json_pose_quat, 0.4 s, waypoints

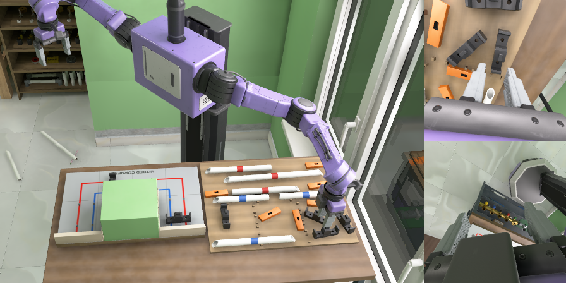R 384 -289 333, 0 0 -100, -100 0 0, 94. L 128 764 93, 1 -1 -100, 56 83 0, 33. Base. Camera 1127 1106 1349, -55 -47 -69, -67 74 4
{"right": {"position": [0.384, -0.289, 0.333], "rotation": [0.000, -0.708, 0.706, -0.001], "gripper": 0.094}, "left": {"position": [0.128, 0.764, 0.093], "rotation": [0.005, 0.291, 0.957, -0.002], "gripper": 0.033}, "base": [0.000, 0.000, 0.000]}

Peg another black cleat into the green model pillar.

{"right": {"position": [0.384, -0.289, 0.332]}, "left": {"position": [0.116, 0.779, 0.076], "rotation": [0.001, 0.291, 0.957, 0.002]}}
